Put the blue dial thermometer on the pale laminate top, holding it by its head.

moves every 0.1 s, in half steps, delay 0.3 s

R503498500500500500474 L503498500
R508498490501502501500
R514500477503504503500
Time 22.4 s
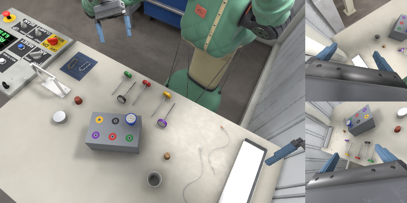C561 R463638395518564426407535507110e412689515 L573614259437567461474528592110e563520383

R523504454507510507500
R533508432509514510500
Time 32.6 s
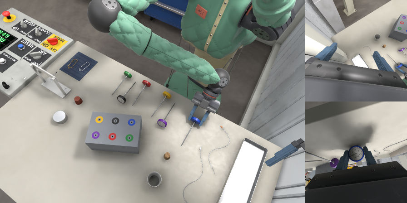C561 R548702335463572441585500448044e460606396 L573614258437567461474528592110e562520384

hold
hold
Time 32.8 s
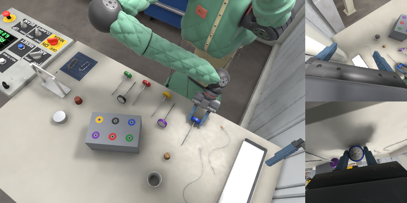C561 R548702335463571440585500448056e460606395 L573614258437567461474528592110e562520384

R501496504
R504486507501500499500
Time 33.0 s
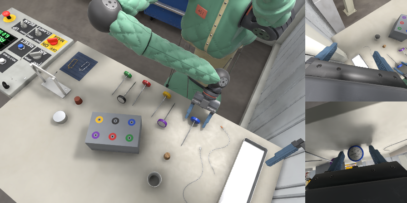C561 R548702335463572441585500448075e460606396 L573614258437567461474528592110e562520384

R507472510
R509452516
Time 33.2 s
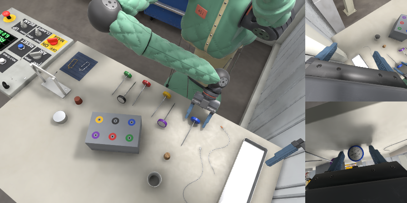C561 R548702335463572441585500448075e460606396 L573614258437567461474528592110e562520384

R513432523
R516420526
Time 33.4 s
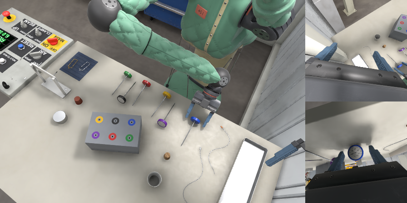C561 R549701335464572441585500448075e460606396 L573614258437567461474528592110e562520384

R516418526
R514416528
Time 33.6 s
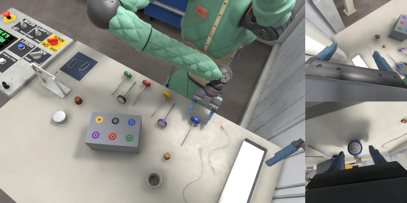C561 R550693338464572441585500448075e460601397 L573614258437567462474528592110e562520384

R513420526
R512434522
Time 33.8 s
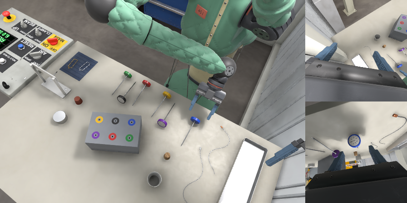C561 R551687339464572441585500448075e460598398 L573614259437567461474528592110e562520384

R509450516
R505474509
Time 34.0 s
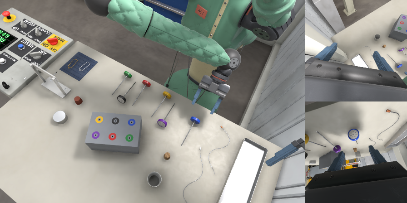C561 R553679342464572441585500448075e460593400 L573614259437567461474528592110e562520384

R501490504
hold
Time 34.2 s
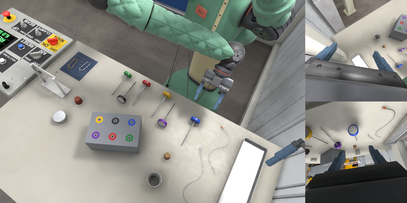C561 R554673344464572441585500448075e460589402 L573614259437567461474528592110e562520384

hold
hold
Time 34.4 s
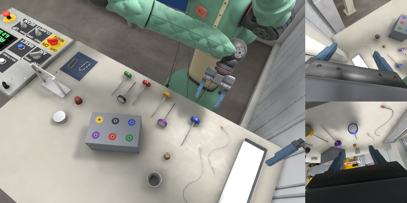C561 R554671344464572441585500448075e460587402 L573614259437567461474528592110e562520384

hold
hold
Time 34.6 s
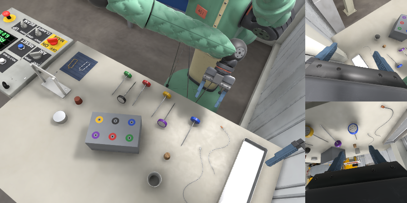C561 R554671344464572441585500448075e460587402 L573614258437567462474528592110e562520384

hold
hold
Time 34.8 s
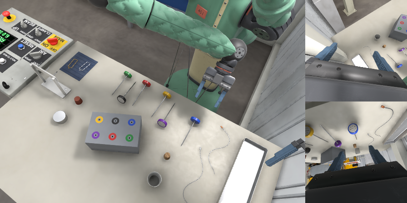C561 R554671344464572441585500448075e460587402 L573614258437567461474528592110e562520384

hold
hold
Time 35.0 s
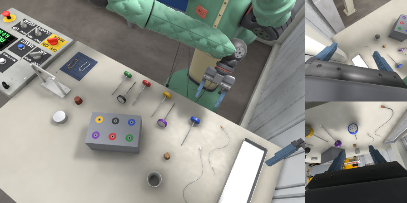C561 R554671344464572441585500448075e460587402 L573614258437567461474528592110e562520384

hold
hold
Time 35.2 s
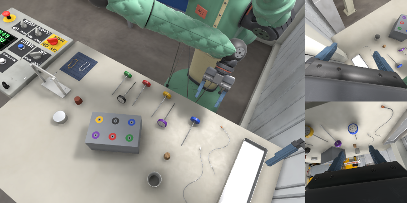C561 R554671344464572441585500448075e460587402 L573614258437567461474528592110e562520384

done
